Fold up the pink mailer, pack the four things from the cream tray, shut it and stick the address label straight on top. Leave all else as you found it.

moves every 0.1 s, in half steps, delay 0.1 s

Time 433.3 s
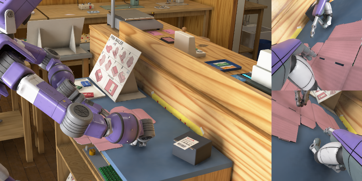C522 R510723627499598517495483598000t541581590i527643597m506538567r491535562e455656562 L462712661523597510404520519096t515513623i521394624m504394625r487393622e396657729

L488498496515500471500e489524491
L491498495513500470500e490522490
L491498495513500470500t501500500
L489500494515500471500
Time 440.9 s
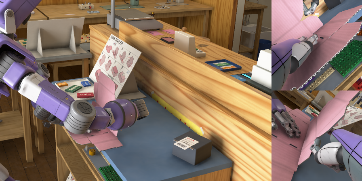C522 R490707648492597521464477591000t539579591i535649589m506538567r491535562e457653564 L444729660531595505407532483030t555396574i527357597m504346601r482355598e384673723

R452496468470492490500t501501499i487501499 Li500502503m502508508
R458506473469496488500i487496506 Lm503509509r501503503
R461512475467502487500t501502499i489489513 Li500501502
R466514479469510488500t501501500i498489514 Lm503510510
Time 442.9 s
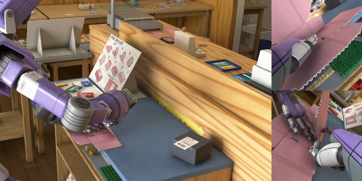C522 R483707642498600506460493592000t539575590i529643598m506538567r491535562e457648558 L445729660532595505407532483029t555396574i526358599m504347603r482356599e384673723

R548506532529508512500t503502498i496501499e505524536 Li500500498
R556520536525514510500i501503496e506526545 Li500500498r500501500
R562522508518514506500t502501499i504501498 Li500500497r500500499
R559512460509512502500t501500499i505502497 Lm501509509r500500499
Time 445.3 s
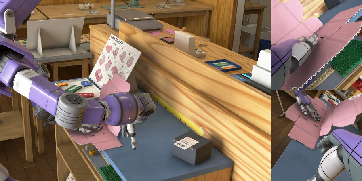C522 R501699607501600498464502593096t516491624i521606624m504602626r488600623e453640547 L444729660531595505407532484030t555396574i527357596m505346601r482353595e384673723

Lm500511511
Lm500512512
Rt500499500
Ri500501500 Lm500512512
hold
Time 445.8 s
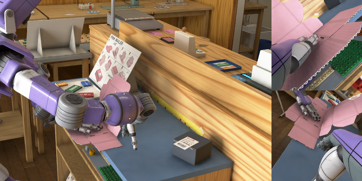C522 R501699607501600498464502593096t515488623i521605624m504606626r488607621e453640547 L444729660531595505407532484030t555396574i527357596m504346601r482353595e384673723

R496498505t500508502i500497501m500497500r500497500 L496506502500502510500m500513512
R468488525497500508500t500505502i500495501m500495500r500495500 L487484500499506507500
R438476548495498514500t500504501i500495501r500495500 L474462500499512504500i500502502
R421470563495498516500t500505500i500498500m500496500r500495500 L458464503499520502500i500499500m501510509e482474539
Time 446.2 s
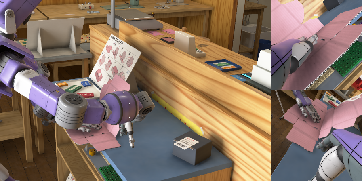C522 R495697612496600496463502593092t515492624i521597627m504602626r488602621e453639546 L442725660531595504406531487024t555396574i527358598m504356610r482353595e383671726

R420472570495498516500t500504500m500496500r500495500 L448480502500526497500m501501500e473474542
R427480580496500512500m500496500r500495500 L439496501499530494500i500498499m500491492e461478543
R439490592498500506500m500496500r500495500e520506533 L437502499499532492500m500489490e455480538
R448498596m500496500r500495500e522510543 L436504498499530492500m499491492e452480536
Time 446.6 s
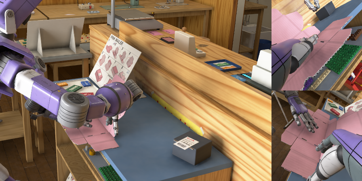C522 R480693628488599493463502593084t515498625i520595627m504597626r488596621e455640550 L430723660535594497407535507028t555396574i527356597m505351606r482353595e375667735

R450500600t500500499i501509498m500495500r500495500e524516554 L430504499499530492500i500499498e447480532
R451502599502500501500t500503500m500495500r500495500e523518558 L424506497497528490500e441484530
R452502602t500504500m500495500r500495500 L417508496496528489500e424490527
R452500602t500504500i500504499m500495500r500495500 L415520495495526486500i500499498e414498517
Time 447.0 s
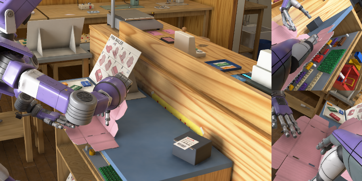C522 R469693648488599493462502593082t515499625i521601626m504591625r488590621e461643562 L415724659540591489413542525029t555396574i526357598m504347602r482353595e363664741

R451504599t500504500m500495500r500495500 L422534493495522486500i500499498e416508503
R454520591t500504500m500495500r500495500 L449558491495510486500e442528483
R460544581t500504500m500495500r500495500 L477580490495498486500
R471574561m500495500r500495500 L497592488494492488500
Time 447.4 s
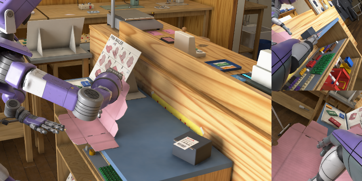C522 R460697668488599493462502593075t515504625i521604625m504585626r488584621e463648578 L404735657548586482420551530029t555396574i526359600m504347602r482353595e350669738

R482590537t500503500m500495500r500495500 L506584492496490489500
R492574517t500503500m500495500r499495500 L517552498496490492500
R499542504t500503500m500495500r499495500 L529514508499492494500e515512487
R501526498t500503500m500495500r500495500 L536494513500492497500e518500499
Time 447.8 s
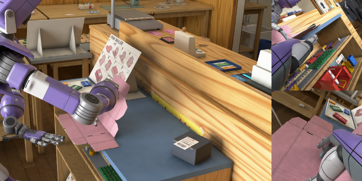C522 R458711673488599493462501593069t515508625i521604625m504579626r487577621e461655583 L407746656555582483422557524028t555396574i526359600m504347602r482353595e352677731

R500524500t500503500m500495500r500495500 L537492514500492497500
R500524500t500503500m500495500r500495500 L537494511500492497500
R500522500t500504500m500495500r500495500 L534494511500492497500
R501522496m500496501r500495500 L522496507
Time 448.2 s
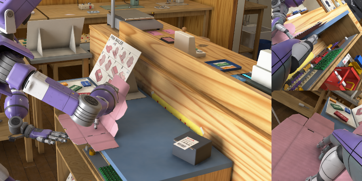C522 R457714674488599495462500593062t515511625i521604625m504572624r487571621e460657584 L415744659557581486422559519028t555396574i526359600m504347602r482353595e355677731

Rt500504500r500495500
Rr500495500
Rm499497501r500495500
Rr500495500 L500496500500498500500
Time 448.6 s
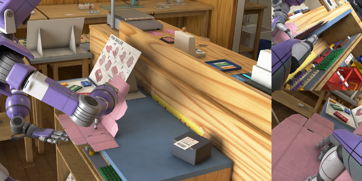C522 R457714674488599495462500593063t516511625i521604625m505572624r487565621e460657584 L416744659558581486422559519028t555396574i526359600m504347602r482353595e355677731

Rr500495500 L493478492500494497500
Rm500497501r500495500 L490458487499490494500
Rt500501499i500499500m500502501r500505501 L501446486499488489500
Rt500517498i500491502m500498500r500523500 L517444491498488483500m500499499e501506493
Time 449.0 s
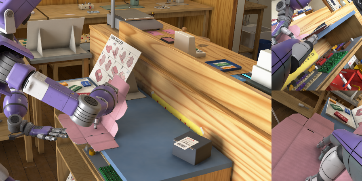C522 R457714674488599495462500593062t516510624i521603625m504572624r487560622e460657584 L415737657561579490422562514028t555396574i526359600m504348604r482355598e352677730

Rt502533494i499481504m500493499 L531442499498486486500m501499498r500499498e511504496
Rt503544488i499475503m500488497r500514499 L541446506500484497500m501498498
Ri499477502m500489498r500502499 L550454514502484507500m500497497r500496495
Rt502527489i500475499m500490498r500495500 L552464520502484514500m498495494r498494493
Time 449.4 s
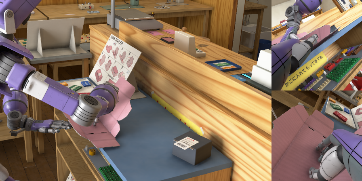C522 R458713674488599496463499593014t518548616i519592628m505562622r487582621e460657584 L421728657563578495423563506026t555396574i526359600m508352608r487361603e354678730

Rt501508497i501477497m500491499r500493500 L543472526501488521500m496495494r496495495
Rt500503500i502477496m500492499r500492500 L533480526500492530500m496495494r495494494
Rt500508498i501480494m500487498r500491500 L523490523499496534500r494493492e531474522
Rt500508498m500489499r500487500 L519496518499498534500e532474520
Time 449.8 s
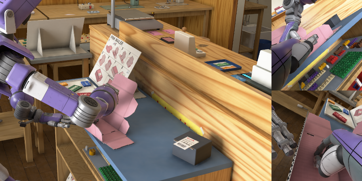C522 R458714674488599497463498593000t519557612i520567624m504550621r487576621e460657583 L427724662548588499412548502029t555396574i526359600m504346602r487355597e359674733

Rt500509498i500491498m500490499r501485501 L513500513499500524500r493497496
Rt500507498r501484500 L508500506m500500501r493499499
Rt499501501i500495499m500499501r501487500 Lr492500500
Rt499495505i500498500m500504503r500487499 Lr492501501
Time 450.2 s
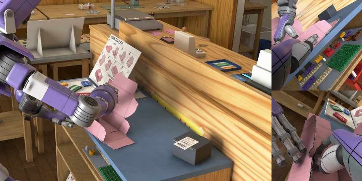C522 R458714674489599497462499592000t518561614i521567624m504541620r487566622e460657583 L427724663539592499408539503029t555396574i526359600m504346601r485351593e361672734

R501520488t498489507i500502500m500506504r500489499 Lm500499499r492503502
Rt498483509i500507501m500507504r500492500 Lr492503502
Rt498486506i500505501 Lm500499498r493504503
Lr494505504
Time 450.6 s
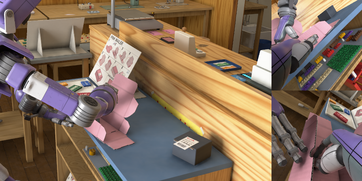C522 R458714674489599496462499592000t517548622i521572625m504546623r487558621e460657584 L428723663539592499408539503029t555396574i526359600m504345601r482354597e361672734

Ri500501500 Lr494501499
Lm500499498r495500497
L515506509m500499498
L548506527m500498497r496502499
